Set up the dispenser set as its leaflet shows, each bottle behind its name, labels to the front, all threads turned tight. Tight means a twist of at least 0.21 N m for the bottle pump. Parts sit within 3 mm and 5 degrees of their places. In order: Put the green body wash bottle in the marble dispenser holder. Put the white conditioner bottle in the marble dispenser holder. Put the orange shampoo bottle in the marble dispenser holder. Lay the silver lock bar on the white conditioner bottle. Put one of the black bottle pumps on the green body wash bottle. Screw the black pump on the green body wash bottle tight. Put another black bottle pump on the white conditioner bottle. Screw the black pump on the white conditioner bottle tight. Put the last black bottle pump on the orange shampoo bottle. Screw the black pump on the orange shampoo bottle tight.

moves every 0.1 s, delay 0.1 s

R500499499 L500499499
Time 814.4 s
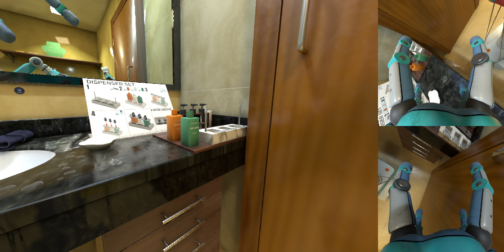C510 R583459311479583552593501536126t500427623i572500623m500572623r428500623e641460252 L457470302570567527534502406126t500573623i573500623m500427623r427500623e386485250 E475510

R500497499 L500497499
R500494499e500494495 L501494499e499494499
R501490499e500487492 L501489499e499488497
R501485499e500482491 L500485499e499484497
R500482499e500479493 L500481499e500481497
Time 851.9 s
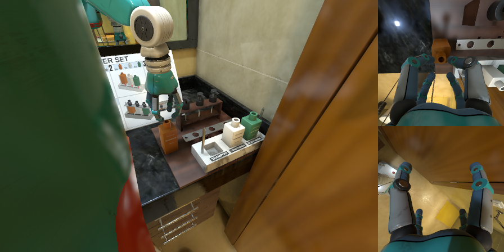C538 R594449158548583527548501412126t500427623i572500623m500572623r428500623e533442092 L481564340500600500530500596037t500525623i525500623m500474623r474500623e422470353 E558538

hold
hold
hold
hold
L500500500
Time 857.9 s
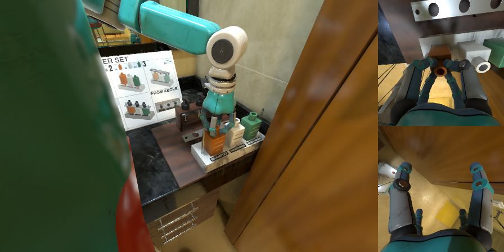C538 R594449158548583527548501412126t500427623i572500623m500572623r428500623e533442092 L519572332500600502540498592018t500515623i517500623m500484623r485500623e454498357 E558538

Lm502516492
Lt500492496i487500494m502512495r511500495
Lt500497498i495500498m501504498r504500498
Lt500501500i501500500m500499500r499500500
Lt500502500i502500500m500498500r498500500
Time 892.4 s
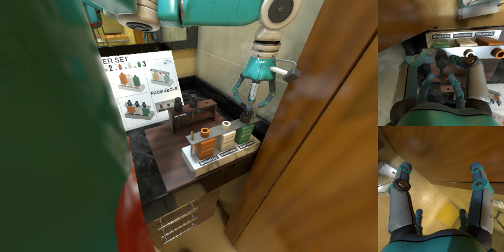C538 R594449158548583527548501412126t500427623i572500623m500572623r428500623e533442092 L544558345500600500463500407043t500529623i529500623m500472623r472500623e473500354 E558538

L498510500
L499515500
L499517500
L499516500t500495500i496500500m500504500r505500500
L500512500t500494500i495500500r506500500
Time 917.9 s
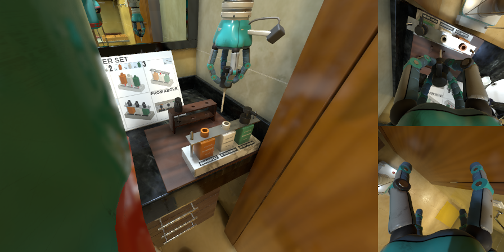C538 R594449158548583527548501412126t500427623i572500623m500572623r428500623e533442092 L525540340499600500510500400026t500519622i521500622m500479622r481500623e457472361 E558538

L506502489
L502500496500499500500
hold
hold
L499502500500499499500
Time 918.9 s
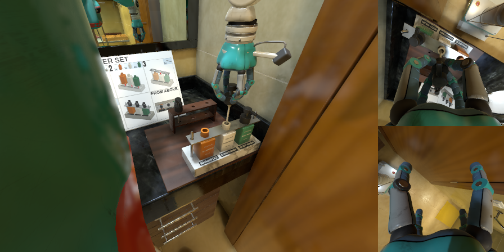C538 R594449158548583527548501412126t500427623i572500623m500572623r428500623e533442092 L526552337503600503516502401026t500519622i521500622m500479622r481500623e459479360 E558538

L500526500
L499517500m501515493
L499507500m501515493
Lm501515493
Lm501515493
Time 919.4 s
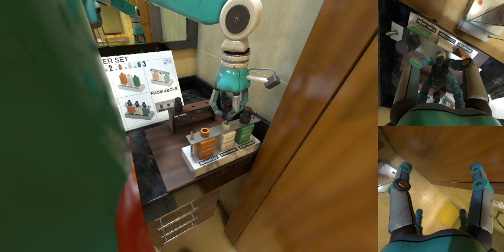C538 R594449158548583527548501412126t500427623i572500623m500572623r428500623e533442092 L526560337503600503516502401026t500519622i521500622m500479622r481500623e460484360 E558538

Lm501515493
L501499499m501515493
L502503498501500503500m501515493
L504508497502501507500m502515493
L505510496503501508500m502515493
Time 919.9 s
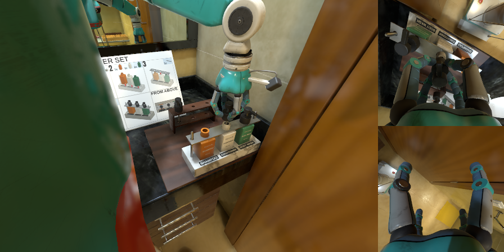C538 R594449158548583527548501412126t500427623i572500623m500572623r428500623e533442092 L527562336498600504515504401026t500519622i521500622m500479622r481500623e464485359 E558538

L504510497503501508500m502515493
L502507498502501505500m502515493
L500505499m502515493
L498503500m502515493
L497501501m502515493
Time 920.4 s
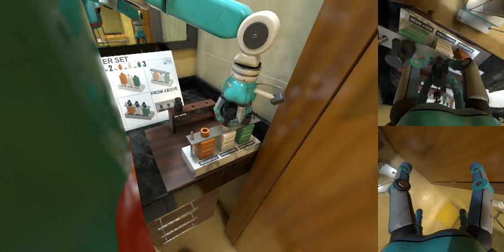C538 R594449158548583527548501412126t500427623i572500623m500572623r428500623e533442092 L528566336491599507513508401026t500519622i521500622m500479622r481500622e470488358 E558538

L496500502m502515494
L495500503m502515494
L495500503498500497500m502515494
L496500502496500494500m502516493
L497500502495500493500m502516493
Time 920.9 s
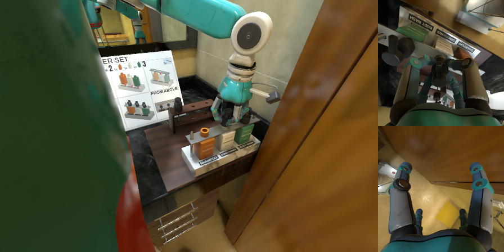C538 R594449158548583527548501412126t500427623i572500623m500572623r428500623e533442092 L526566336495600504513504401027t500519622i521500622m500479623r481500623e465488359 E558538

L497500502495500493500m502516493
L499501500497500495500m502515493
L500502499m502515493
L501505499m502516493
L501506499t500490496m502516493
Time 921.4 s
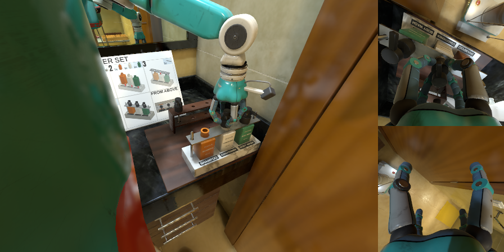C538 R594449158548583527548501412126t500427623i572500623m500572623r428500623e533442092 L527568336502600499513499401026t500519622i521500622m500479623r481500623e461488359 E558538

L501504499m502516493
Lm502515493
Lm502515493
L500502500499500500500m502515493
Lm502515494r514501494
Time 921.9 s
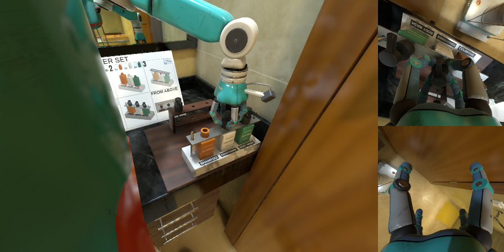C538 R594449158548583527548501412126t500427623i572500623m500572623r428500623e533442092 L527569336502600499513499401026t500519623i521500622m500479622r481500622e462489359 E558538

Li484501493m502515494r514501494
L500502499500501500500m502515494r514501494
L500502499500509500500i484501492m502515493r514501494
L500502500500520500500i484501492m503515493r514501494
L499502500500535500500i484501492m503515493r514501494
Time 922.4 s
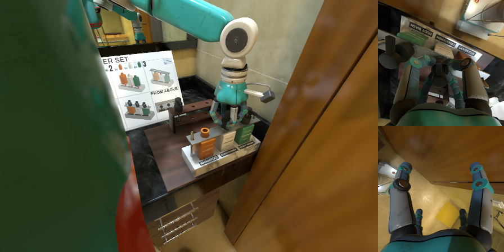C538 R594449158548583527548501412126t500427623i572500623m500572623r428500623e533442092 L527569336502600499500499400026t500519623i521500622m500479622r481500622e462489359 E558538

L500502500501548500500i484501493m503515494r514501494
L500502499501555500500i484501493m503515494r514501494
L500502499501556500500i484501493m503515494r514501494e506492501
L500502499501557501500i484501493m503515494r514501494
L500502499501558501500i484501493m503515494r514501494
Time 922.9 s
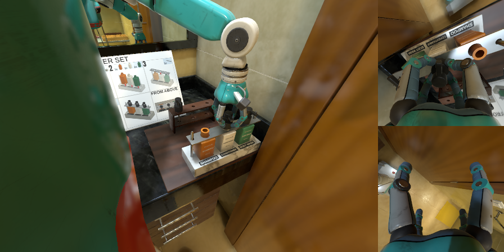C538 R594449158548583527548501412126t500427623i572500623m500572623r428500623e533442092 L527569337500600499412499452026t500519623i521500622m500479622r481500622e464485359 E558538

L500502499500558501500m503515493r514501494
L499502499500557500500m503515493r514501494
L499502499500557500500i484501493m503515494r514501494
L499502499501557501500i484501493m503515494r514501494
L499502498501557501500t500489495i484501493m503515494r514501494e506494500
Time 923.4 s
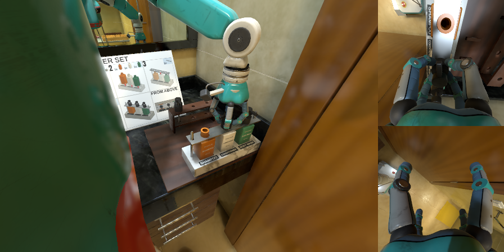C538 R594449158548583527548501412126t500427623i572500623m500572623r428500623e533442092 L527569337499600499409499541026t500519623i521500622m500479622r481500623e466483359 E558538

L499502498500558501500i484501493m503515494r514501494
L499502498500558501500i484501493m503515494r514501494
L499502498501557501500i484501493m503515494r514501494
L498502498501557500500i484501493m503515494r514501494
L498502498501557500500i484501493m503515494r514501494e504493500
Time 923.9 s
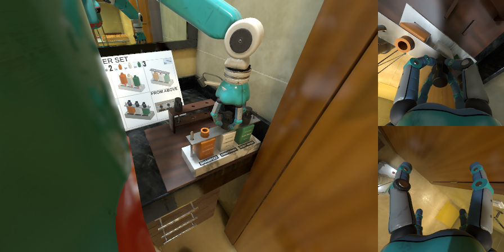C538 R594449158548583527548501412126t500427623i572500623m500572623r428500623e533442092 L527569337499600501489498599026t500519623i521500622m500479622r481500623e468480359 E558538

L498502499501558501500i484501493m503515494r514501494
L499502499501558501500i484501493m503515494r514501494
L498502499501557501500i484501493m503515494r514501494
L498502499501557501500i484501493m503515494r514501494
L498502499501556501500i484501493m503515494r514501494
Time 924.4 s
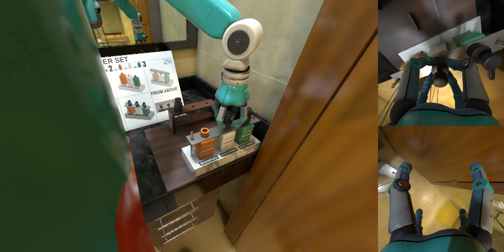C538 R594449158548583527548501412126t500427623i572500623m500572623r428500623e533442092 L527569337500600502581498559026t500519623i521500622m500479622r481500623e470477359 E558538

L498502499501554501500i484501493m503515494r514501494
L498502500501543500500i484501493m503515494r514501494
L498502500500529500500i484501492m503515494r514501494
L499502500500515500500i484501492m503515494r514501494
Li484501492m503514494r514501494
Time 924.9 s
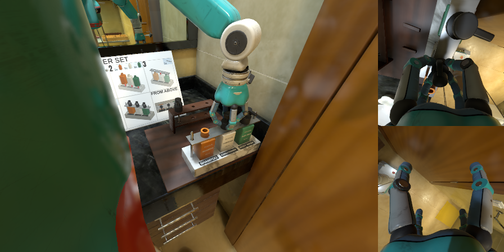C538 R594449158548583527548501412126t500427623i572500623m500572623r428500623e533442092 L527569336502600501600498498026t500519623i521500622m500479622r481500623e470476359 E558538

Li484501493m503515494r514501494
Li484501493m503515494r514501494
Lt500492496i488501495m502511496r511501496
Lt500497499i496500499m501504499r504500499
Lt500501500i501500500m500499500r499500500
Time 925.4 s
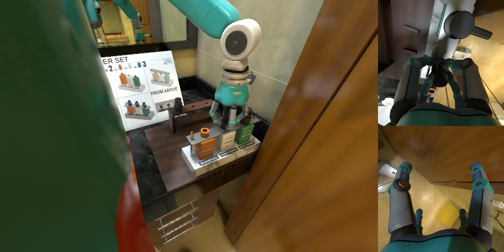C538 R594449158548583527548501412126t500427623i572500623m500572623r428500623e533442092 L527569336502600501600498497027t500519623i522500622m500479622r481500623e470476359 E558538

Lt500502500i502500500m500498500r498500500
Lt500503500i503500500m500497500r497500500
L499500500t500504500i504500500m500496500r496500500
Lt500507500i506500500m500495500r493500500
Li503500500
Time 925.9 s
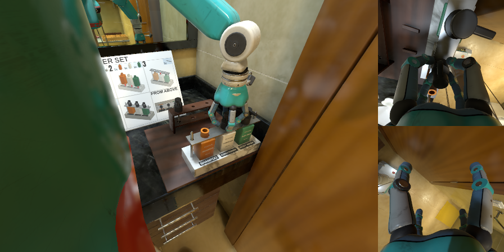C538 R594449158548583527548501412126t500427623i572500623m500572623r428500623e533442092 L527570336502600501600498497037t500525623i527500623m500474622r476500623e470476359 E558538

Lm500498500
Lt500501500m500499501
Li500500501
hold
L499496500
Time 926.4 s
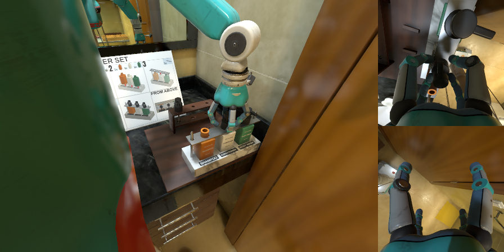C538 R594449158548583527548501412126t500427623i572500623m500572623r428500623e533442092 L527570336502600502600498497043t500529623i528500623m500472623r472500623e470476359 E558538

L499489500
L500481500499500501500e498487501
L500475500499496501500e498485501
Re499499501 L500474500499489501500e496485501
L500481500499474501500
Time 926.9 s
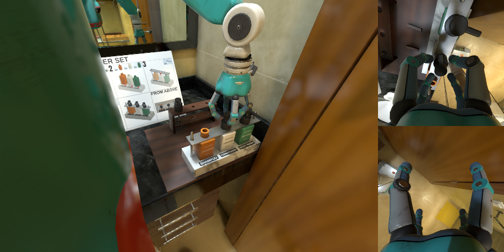C538 R594450158548583527548501412126t500427623i572500623m500572623r428500623e532442092 L527561337501600501600499504043t500529623i528500623m500472623r472500623e468470360 E558538

L500490500498460500500
L500495500499451500500
L499498500499446500500
L499499499499445500500e500500500
L499499500499444500500
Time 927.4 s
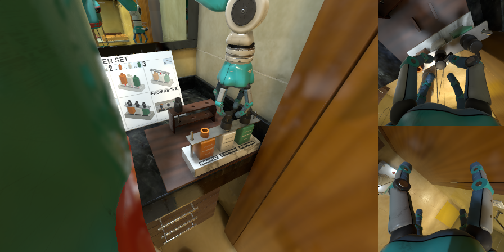C538 R594449158548583527548501412126t500427623i572500623m500572623r428500623e532442092 L527558336500600500560500580043t500529623i528500623m500472623r472500623e467470360 E558538

L500498500499444500500
L500499500499444500500
L500499500500444500500
L500499500500444500500
L500498499499444499500e499501501
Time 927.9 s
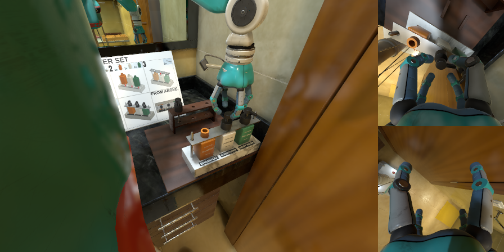C538 R594450158548583527548501412126t500427623i572500623m500572623r428500623e532442092 L527558337500600500462500593043t500529623i528500623m500472623r472500623e466472360 E558538

L499498499499444499500
L499498500499444500500
L499499500499444500500
L500499500499444500500
L500499500499444500500e500502500
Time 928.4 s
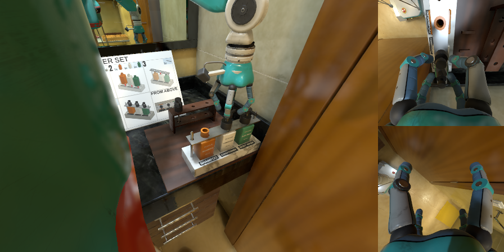C538 R594449158548583527548501412126t500427623i572500623m500572623r428500623e532442092 L527557337500600500401500515043t500529623i528500623m500472623r472500623e465473360 E558538

L500498500499444500500
L500498500499444499500
L499499500499444499500
L499499500499444500500e500501500
L499498499499445500500
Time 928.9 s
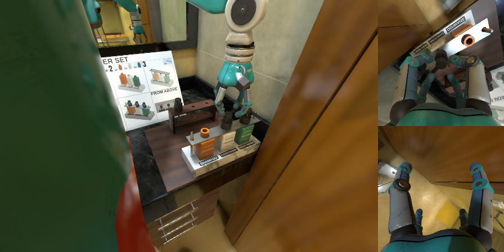C538 R594449158548583527548501412126t500427623i572500623m500572623r428500623e532442092 L527557337500600500436500423043t500529623i528500623m500472623r472500623e465475360 E558538

L500498499499448500500
L500499500500458500500
L500499500500472500500
L500498500500485500500
hold
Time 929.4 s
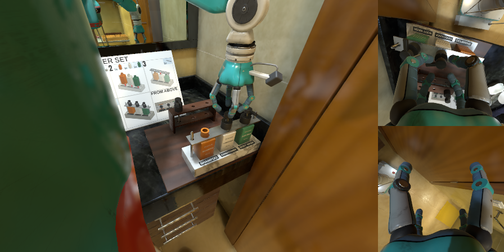C538 R594449158548583527548501412126t500427623i572500623m500572623r428500623e532442092 L527557337500600500496500400043t500529623i528500623m500472623r472500623e464476360 E558538

L499499500
hold
hold
hold
L499502499
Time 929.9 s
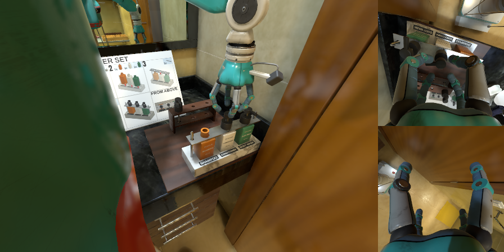C538 R594449158548583527548501412126t500427623i572500623m500572623r428500623e532442092 L527557337500600500497500400043t500529623i528500623m500472623r472500623e464476360 E558538

L499506500
L499512500
L500516500
L500518500
L500518500t500496500i495500500m500504500r504500500
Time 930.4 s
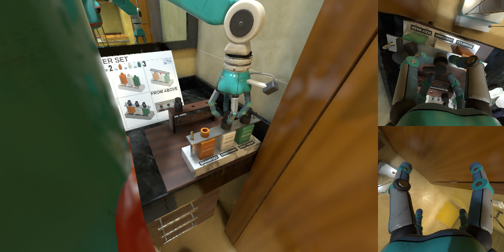C538 R594449158548583527548501412126t500427623i572500623m500572623r428500623e532442092 L527564336500600500497500400043t500529623i528500623m500472623r472500623e465480360 E558538

L500514500t500495500i494500500m500505500
L499508499t500495500i494500500m500505500r504500500
L499503500t500495500i494500500m500505500r504500500
Lt500495500i496500500m500505500r504500500
Lt500495500i499500499m500505500r504500500
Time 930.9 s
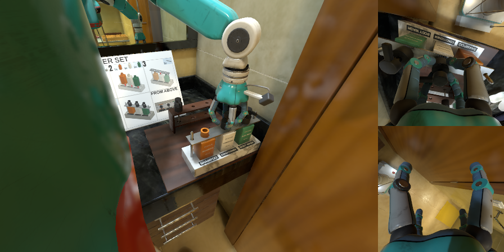C538 R594449158548583527548501412126t500427623i572500623m500572623r428500623e532442092 L527569337500600500497500400030t500521623i522500624m500478623r477500623e466483359 E558538

Lt500501500m500501500r505500500
Lr505500500
Lt500497499i497500499m500504499r501500500
L500499500500502500500t500492498i490500497m500510496r507500497
L500499500500509500500t500488496i484500494m500516493r513500494
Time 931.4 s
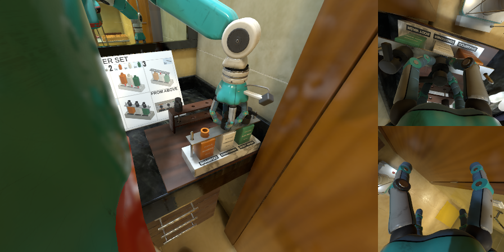C538 R594449158548583527548501412126t500427623i572500623m500572623r428500623e532442092 L527569337500600500496500400028t500521623i522500623m500479624r480500623e466483359 E558538

L500500500500519500500t500487495i481500492m500519491r516500492
L500500500500534500500t500488494i482500492r516500492e504495500
L500500500501546500500i483500492
L500500500501552500500
L500500500501554500500
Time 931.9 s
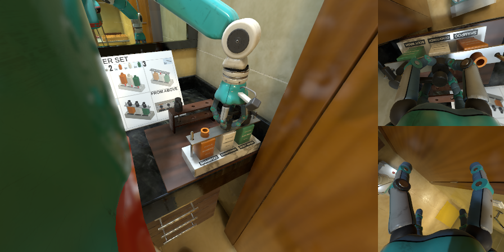C538 R594449158548583527548501412126t500427623i572500623m500572623r428500623e532442092 L527569337500600500436500423026t500520623i521500623m500480623r481500623e467481359 E558538

L500500500500555500500e504494500
L500500499501555500500
L500500499501554500500
L500500499501554500500
L500500499501555501500
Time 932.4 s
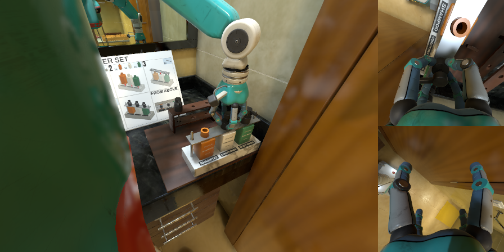C538 R594449158548583527548501412126t500427623i572500623m500572623r428500623e532442092 L527569337501600500401501513026t500520623i521500623m500480623r481500623e468478359 E558538

L500500499501555501500e507495499
L500500499501554500500
L500500499501555500500
L500500499501555500500
L500500499501555500500e506494499
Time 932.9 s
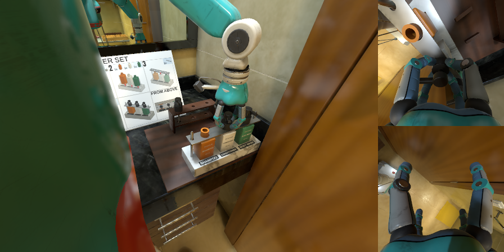C538 R594449158548583527548501412126t500427623i572500623m500572623r428500623e533442092 L527569337500600500458500591026t500520623i521500623m500480623r481500623e471476359 E558538

L499500499501554500500
L499500499501554500500
L499500499501555500500
L499500499501555500500i483499493m499518492r515499493
L499500499501554500500i483499493m499518492r515499493
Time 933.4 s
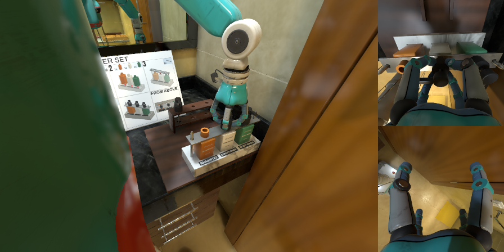C538 R594449158548583527548501412126t500427623i572500623m500572623r428500623e532442092 L527569336500600500554500584026t500520623i521500623m500480623r481500623e472473359 E558538

L499500499501554500500i483499493m499518492r515499493
L499500499501554500500m499518492r515499493e505495499
L499500499501551500500i483499492m498518491
L499500499501540500500i483499492m498517492r515499493
L499500499500528500500i483499492m498517492r515499493
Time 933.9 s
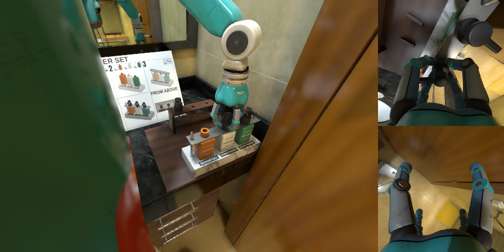C538 R594449158548583527548501412126t500427623i572500623m500572623r428500623e532442092 L527570336500600500600500510026t500520623i521500623m500480623r481500623e474471359 E558538

L499500500500515500500t500487494i483499492m498517492r515499493
Li483499492m498517492r515499493
Li483499492m498517492r515499493
Li483499492m498517492r515499493
Lt500490496i487499494m499513494r511499495
